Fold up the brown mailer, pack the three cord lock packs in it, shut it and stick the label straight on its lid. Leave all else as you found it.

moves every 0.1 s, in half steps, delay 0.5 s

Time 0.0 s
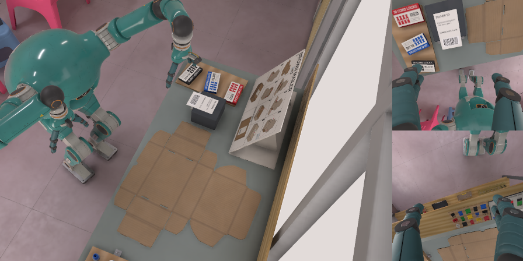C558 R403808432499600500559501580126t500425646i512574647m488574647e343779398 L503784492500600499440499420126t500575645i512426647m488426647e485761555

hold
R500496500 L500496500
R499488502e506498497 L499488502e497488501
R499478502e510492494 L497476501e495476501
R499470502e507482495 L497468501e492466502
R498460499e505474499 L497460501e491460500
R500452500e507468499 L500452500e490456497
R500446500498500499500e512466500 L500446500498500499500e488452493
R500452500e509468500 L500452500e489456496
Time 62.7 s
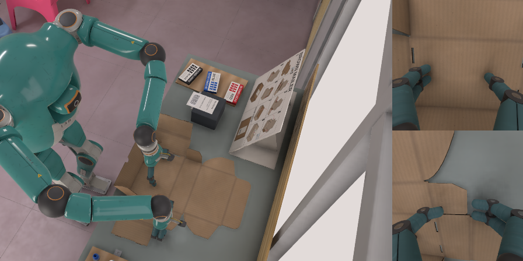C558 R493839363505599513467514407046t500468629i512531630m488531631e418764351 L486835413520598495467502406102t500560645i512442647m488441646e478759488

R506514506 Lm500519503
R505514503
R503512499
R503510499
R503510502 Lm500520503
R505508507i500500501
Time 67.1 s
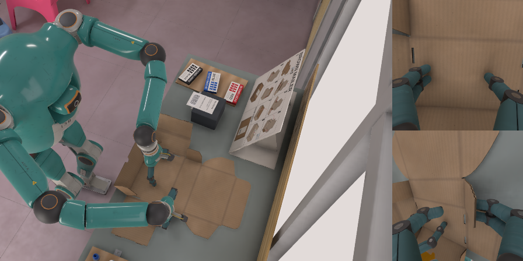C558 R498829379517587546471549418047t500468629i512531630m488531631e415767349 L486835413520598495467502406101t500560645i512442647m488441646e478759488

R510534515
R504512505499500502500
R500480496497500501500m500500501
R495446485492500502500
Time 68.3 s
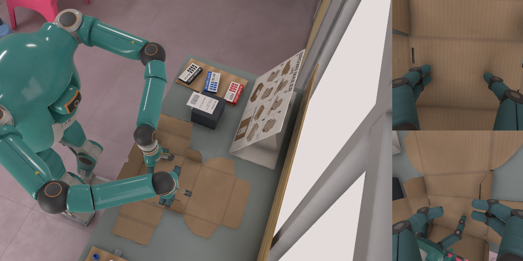C558 R495817386512594532469535411046t500468629i512531630m488531631e416755349 L486835414520598495467502406101t500559646i512442647m488441647e478759488

R429568423493498505500e440506468
R439566433494500503500
R459564456
R482554478497500501500
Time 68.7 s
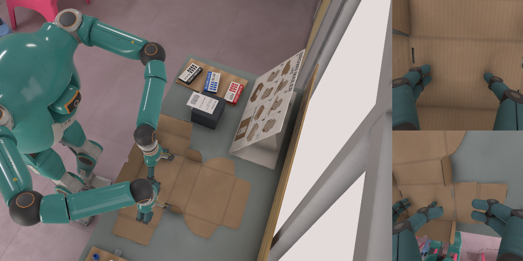C558 R477820367507598518467520408046t500468629i512531630m488531631e401752338 L487835414520598495467502406101t500559646i512442647m488442646e478759488

R496544491
R502530497
hold
hold
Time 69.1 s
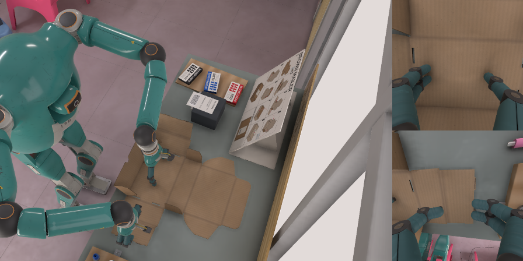C558 R463834354505599514467515407046t500468629i512531630m488531631e390754333 L486835414520598495467502406101t500559646i512442647m488442646e478759488

Lt500491500
hold
Lm500528501
Lt500491501
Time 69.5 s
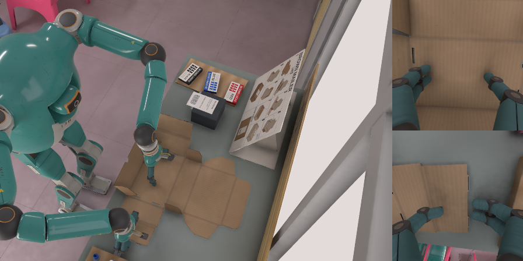C558 R462840353505599513468514406046t500468629i512531630m488531631e390757333 L486835414520598495467502406101t500559646i512442647m488442646e478759488

R504508500
R505514503 Lm500528502
R503516502
R503514499 Lt500492502
R504512500m500501500
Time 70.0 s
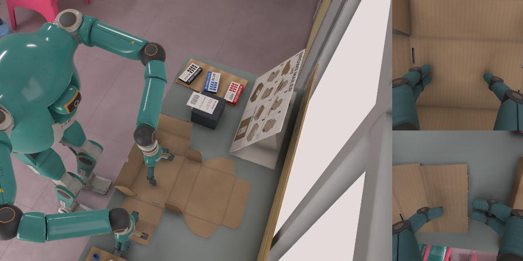C558 R462840353505599513467514406046t500468629i512531630m488531631e390757333 L487835414520598495467502406100t500559645i512442647m488442646e478759488

R503510502
R506508506m500502501
R506508510i500500501
R507508516m500501502
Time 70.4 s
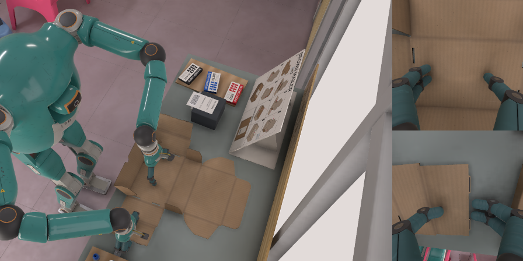C558 R462841353505599513467514406046t500468629i512531630m488530630e391758333 L487835414521598495467502406100t500558645i512442647m488442646e478759488

R507508516i500500502
R506508513i500500502 Lt500493501
hold
Rm500498501
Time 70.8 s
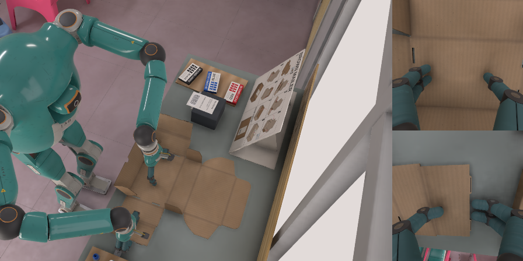C558 R463841354505599512467513406046t500468629i512531630m488531629e392758333 L487835414520598495467502406100t500558646i512442647m488442646e478759488

Ri500497500m500497501
Rm500496501
R503508506i500496500 Lt500494501m500529501
R503506506m500495501
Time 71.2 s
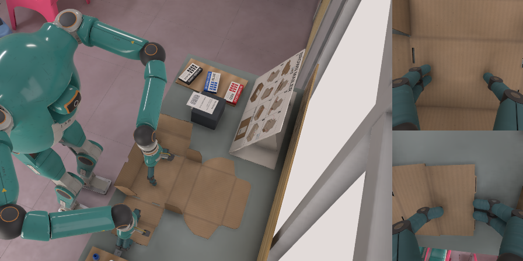C558 R463841355505599512467513406049t500468630i512534631m488534631e392758333 L486835414520598495467502406100t500558646i512442647m488442647e478759488

R503504506502498501500i500495500
R505502507496500502500m500494501
R506494510487500506500i500495500m500494500 Lt500494501
R505486515479500509500i500495499m500494499
R509476524465500512500i500494498m500493498
R513468533455500518500
R517466542459500516500i500493497m500492497 Lt500495501
R519472548469500510500i500491497m500491496 Lm500529502
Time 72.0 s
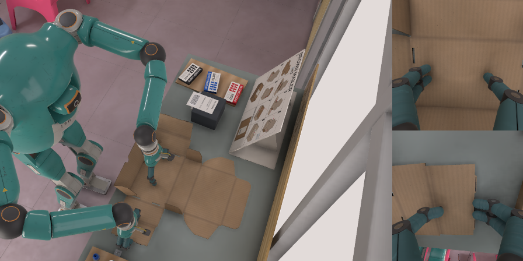C558 R463840355502600507467507406048t500468630i512533632m488533633e394757334 L487835414520598495467502406100t500559646i512442647m488442646e478759488

R516482544485498505500m500489496
R514492536i500489496m500488496e527490522
R507496516507500499500i500488497m500487496
R500496496514500496500i500489497
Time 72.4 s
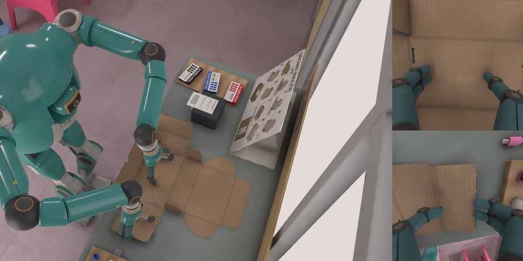C558 R464833359492597478468476408050t500468630i512535632m488536633e406753341 L487835414520598495467502406100t500559646i512442647m488442646e478759488

R491508467530500492500i500491498m500490498
R482518446546498485500i500495499 Lm500528501
R481536441555500481500i500499501m500496500 Lm500527501
R485550450560500479500i500506502m500505502
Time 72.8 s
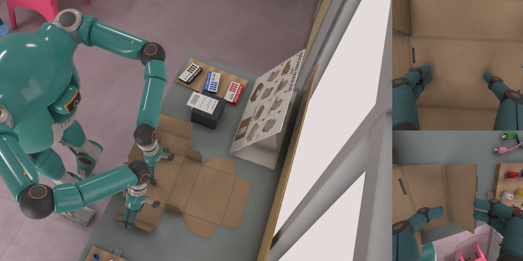C558 R466828364490595471469470410046t500468630i512531630m488532630e411750345 L487835414521598495467502406100t500559646i512442647m488442647e478759488

R497548477553500480500i500507502m500508502
R509534505542500483500
R516514528532500488500i500503501m500504501
R518496538526500492500 Lt500495500
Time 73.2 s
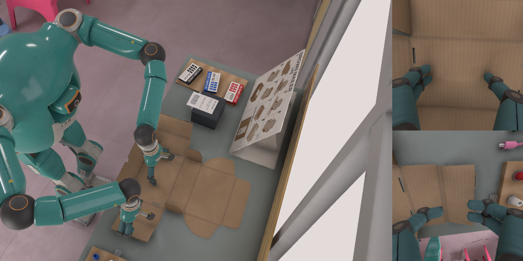C558 R463832356500600500467500405038t500467629i512523628m488522628e395753335 L487835414520598495467502406100t500559646i512442647m488443647e478759488

R517470539526500492500e497498498 Lm500526501
R513450537526500492500m500501500
R514438536526500492500
R516440537525498493500
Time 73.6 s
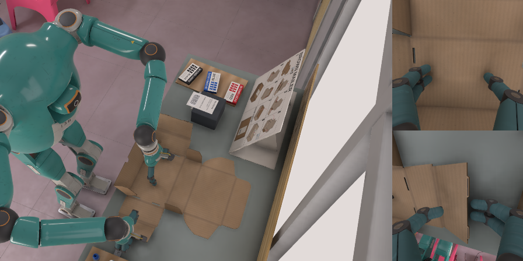C558 R464838357512594533469535412045t500468629i512530630m488530630e386760331 L487835414520598495467502406100t500559646i512442647m488443647e478759488

R517444542520498493500 Lt500495501
R522448550516500496500
R525458558511500497500m500499500
R526468563508500498500 Lt500495502
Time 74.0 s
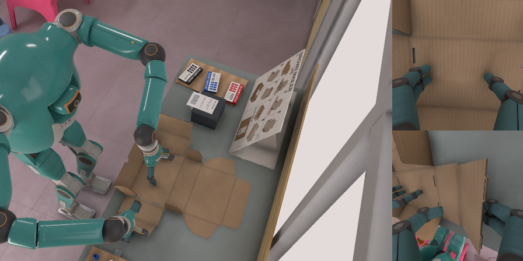C558 R467828365518585550472553420047t500468629i512531631m488531631e384759331 L487835414521598495467502406100t500559645i512442647m488443647e478759488

R528480569 Lm500525502
R529490570e536494514
R524498560
R519500543
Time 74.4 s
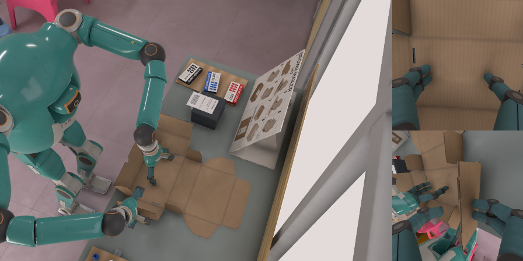C558 R470816376521578559475563426047t500468629i512531631m488532630e386758331 L487835414521598495467502406100t500559645i512442647m488443647e478759488

R511488518496500502500
R504470493488500505500
R507450488476500509500
R517444498465500512500 Lm500524502
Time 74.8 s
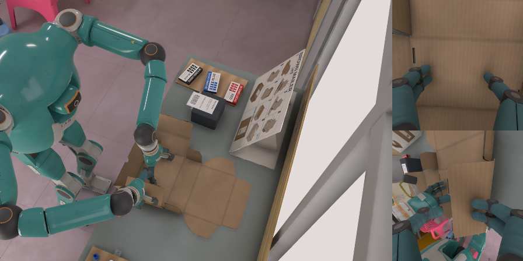C558 R475812391521577561475564427046t500468630i512531631m488531630e393757334 L487835414520598495467502406100t500559646i512442647m488443647e478759488

R526460510463500513500
R526486515468500512500
R519500511480502507500
hold
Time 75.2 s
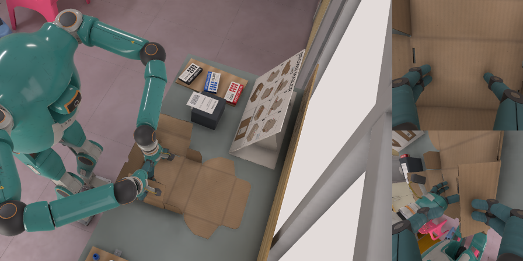C558 R476806392518583553473556422046t500468630i512531631m488531630e396752336 L487835414520598495467502406100t500559646i512442647m488442647e478759488

Lt500496500
hold
hold
R504504498t500497504i500504504m500504504
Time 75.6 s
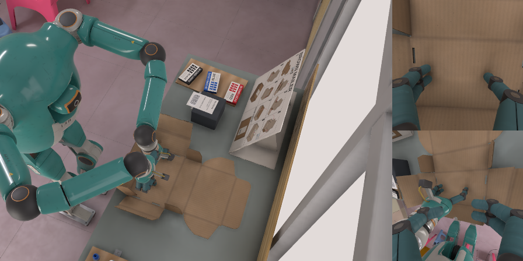C558 R481800394512594533469535411046t500468630i512531631m488531631e406744343 L487835414520598495467502406100t500559646i512442647m488442647e478759488

Rt500487512i500515512m500515512
Rt500473516i500531516m500530516 Lt500497501m500524502
Rt500467512i500532512m500532512
Rt500471504i500526504m500526504
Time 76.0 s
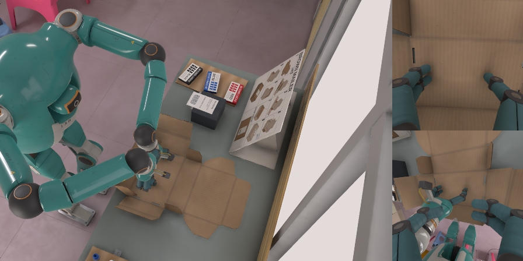C558 R481800394512594532469534411046t500468630i512531631m488531631e407744343 L487835414520598495467502406100t500559645i512442647m488442647e478759488

Ri500514500 Lm500523501
Rm500506499
hold
Rt500502500i500498500m500497500 Lm500523502
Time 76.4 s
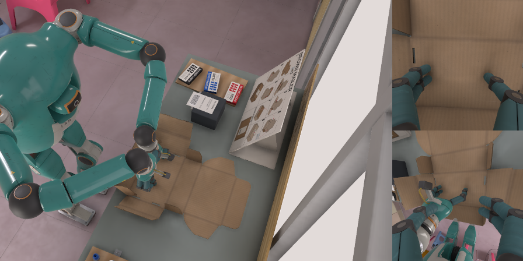C558 R481800394512594532469534411101t500442646i512560647m488560647e407744343 L487835414520598495467502406100t500559645i512442647m488442647e478759488

R509506492497500501500t500505500i500495500m500495500
R515510486494500503500t500505500m500495500 Lm500522502
R524514479491500504500t500504500i500496500m500495500
R529516473486500504500t500504500i500496500m500495500
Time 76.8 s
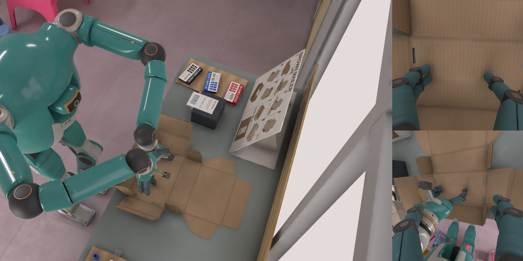C558 R481800394512594532469534411126t500425646i512574647m488573646e407744343 L487835414520598495467502406100t500559645i512442647m488443646e478759488

R532518468485500503500i500496500m500495500e525494521 Lt500497501
R532518468485500503500t500503500i500496500m500496500
R532518468485500503500t500502500i500496500m500496500
R532520468485500503500t500503500m500496500 Lm500522503
R534520469485500503500t500503500i500497500m500496500
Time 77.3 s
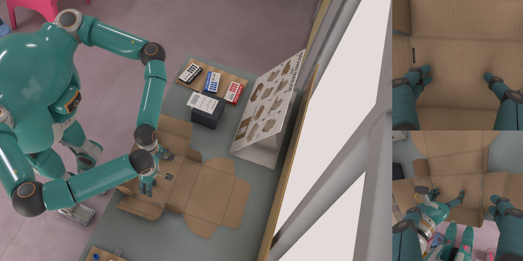C558 R484802391510596527468529410118t500432646i512568647m488566647e410744346 L487835414520598495467502406100t500559645i512442647m488443646e478759488

R533518466485502503500t500503500i500497500m500496500
R532518468485502503500t500503500i500497500m500495500 Lt500497501m500522503
R532520468485500503500t500503500i500497500m500495500
R529526473486500504500t500503500i500497500m500495500
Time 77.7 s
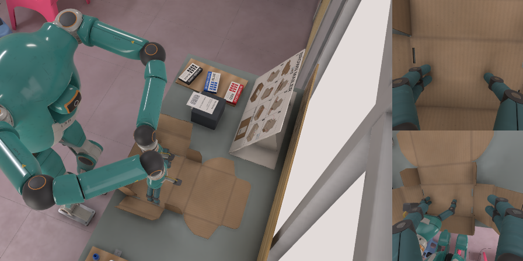C558 R490806384508598516468518407109t500435646i512563647m488560647e416744351 L487835414520598495467502406100t500559645i512442647m488443646e478759488

R526530478490500501500t500503500i500497500m500495500 Lt500498501
R521538487495500501500t500503500i500496500m500495500 Lm500521502
R517544491t500503500m500495500
R512542495t500504500i500496500m500495500
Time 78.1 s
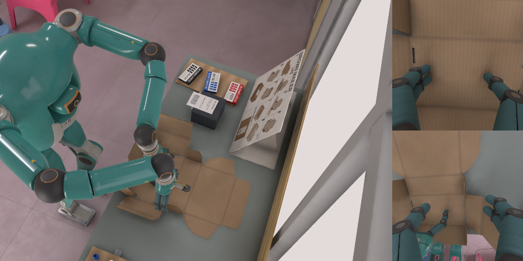C558 R497809377506600504467506406101t500439646i512559647m488555647e422746357 L487835414520598495467502406100t500559646i512442647m488442647e478759488

R509532496i500496500m500495500
R506520497t500504500i500496500m500495500
R505510496t500504500i500496500m500495500 Lt500499500
R504508498t500504500i500496500m500495500
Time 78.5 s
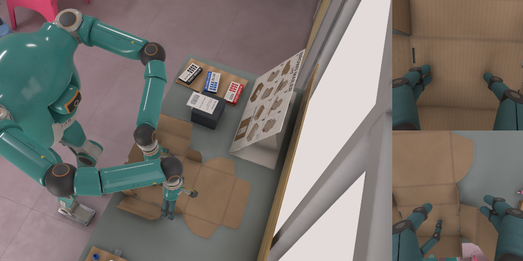C558 R501816374505600498467500405092t500443646i512555647m488550647e426750361 L487835414520598495467502406100t500559646i512442647m488442647e478759488

R503508499t500504500i500496500m500495500
R503510499t500504500i500496500m500495500
R504510498t500504500i500496500m500495500
R504510498t500504500i500496500m500495500 Lm500520501
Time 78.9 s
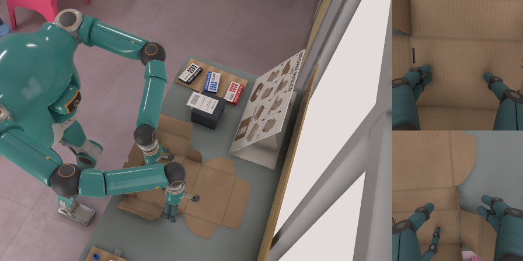C558 R502821373505600498467500405083t500447646i512551647m488544647e427753362 L487835414520598495467502406100t500559646i512442647m488442647e478759488

R504510498t500504500i500496500m500495500
R503510499t500504500i500495500m500495500
R503510499t500504500i500495500m500495500e500496500 Lm500519502
R502510497t500504500i500495500m500495500
